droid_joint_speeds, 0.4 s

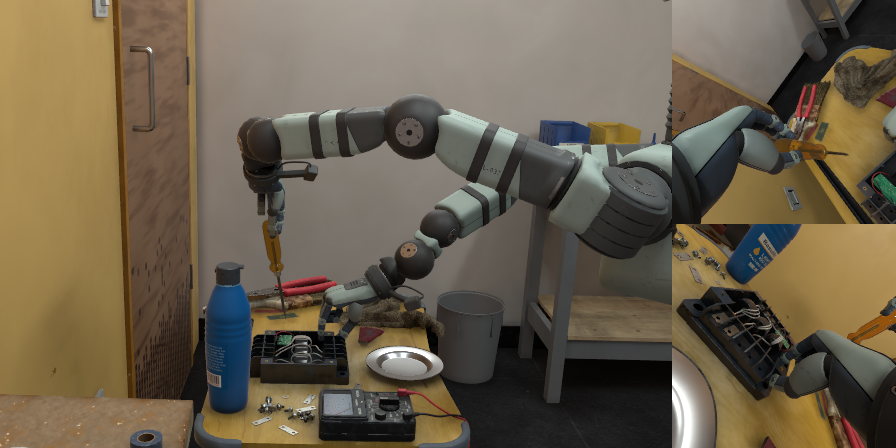R joints 88 -19 61 61 18 21 -59, 523 265 31, 22 22 -95, 64 70 32, 6, tips 12 25 104, 13 51 106, 6 38 53, -9 36 46. L joints 117 22 -7 41 -54 -49 -26, 642 285 205, -1 0 -100, -61 80 1, 16, tips 13 -24 104, 19 -51 105, 5 -55 105, -9 -36 47. Torso joints 548. Camera -259 1230 566, 61 -75 -26, -77 -63 3

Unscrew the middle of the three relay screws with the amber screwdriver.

[0.00, 0.00, 0.00, 0.00, 0.00, 0.00, 0.00, 1.00, 0.000, 0.000, 0.000, 0.000, 0.000, 0.000, 0.000, 0.000, 0.000, 0.000, 0.000, 0.000, 0.12, 0.38, 0.05, 0.01, -0.33, -0.40, -0.24, 0.98, 0.000, 0.000, 0.000, 0.000, 0.000, 0.000, 0.000, 0.000, 0.000, 0.000, 0.000, 0.000, 0.000]
